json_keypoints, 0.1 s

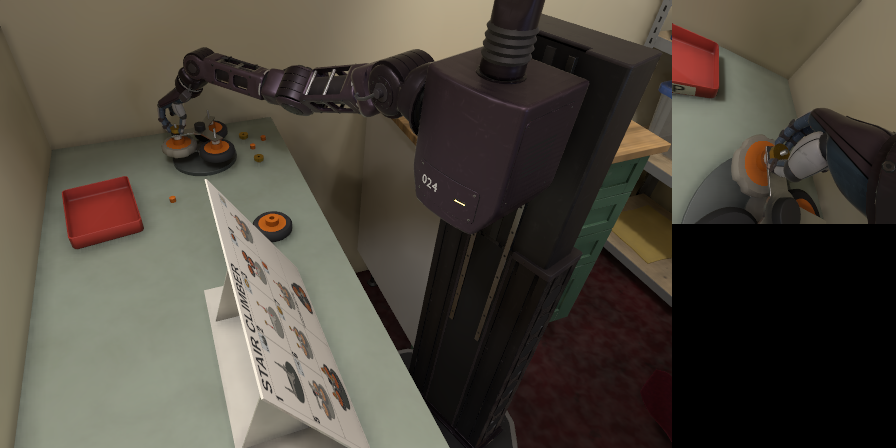R 267 -755 104, 0 1 -100, 59 -81 -1, 18, tips 16 25 104, 20 55 105, 5 55 105, -8 34 50, -17 33 45. Base. Camera 629 371 746, -47 -60 -65, -80 61 2
{"arm": {"points": [267.7, -756.8, 223.7, 256.0, -740.1, 103.9, 278.3, -770.4, 103.4], "thumb": [15.7, 25.0, 104.4], "index": [19.9, 55.0, 104.9], "middle": [4.9, 55.4, 105.1], "ring": [-8.0, 33.7, 50.1], "little": [-17.4, 33.1, 44.9]}, "base": [0.0, 0.0, 0.000]}

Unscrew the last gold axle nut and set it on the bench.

{"arm": {"points": [267.0, -757.3, 224.7, 258.4, -749.3, 104.7, 276.2, -764.1, 104.6], "thumb": [14.6, 31.9, 102.9], "index": [19.4, 51.9, 104.4], "middle": [4.9, 51.9, 104.1], "ring": [-8.1, 33.8, 50.0], "little": [-17.2, 33.1, 44.7]}}
